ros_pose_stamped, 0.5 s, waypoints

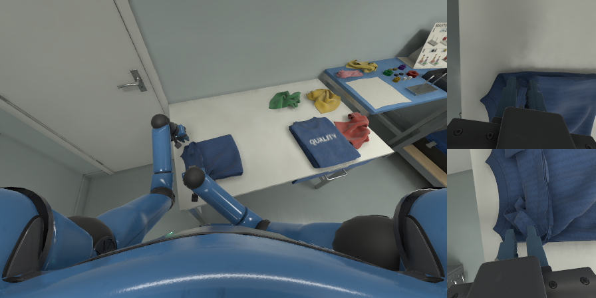R 391 144 883, 43 19 -89, 29 -96 -6, 18. L 609 220 884, 29 -23 -93, 18 -94 29, 18. Base. Head 0 57. Camera 100 1 1572, 54 0 -84, 0 -100 0
right_pose: {position: {x: 0.3912, y: 0.1442, z: 0.8831}, orientation: {x: -0.961, y: -0.135, z: -0.231, w: 0.064}}
right_gripper: {position: 0.0182}
left_pose: {position: {x: 0.6088, y: 0.2199, z: 0.8838}, orientation: {x: 0.975, y: 0.113, z: 0.133, w: 0.135}}
left_gripper: {position: 0.0176}
base: {forward: 0.0000, left: 0.0000, turn_left: 0.000}
head: {pan: 0.000, tilt: 0.999}

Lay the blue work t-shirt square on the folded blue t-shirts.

right_pose: {position: {x: 0.4016, y: 0.0888, z: 0.9245}, orientation: {x: -0.953, y: -0.146, z: -0.247, w: 0.098}}
left_pose: {position: {x: 0.6194, y: 0.1705, z: 0.9260}, orientation: {x: 0.978, y: 0.118, z: 0.164, w: 0.052}}
base: {forward: 0.0000, left: -0.0005, turn_left: 0.000}
head: {pan: 0.003, tilt: 1.000}
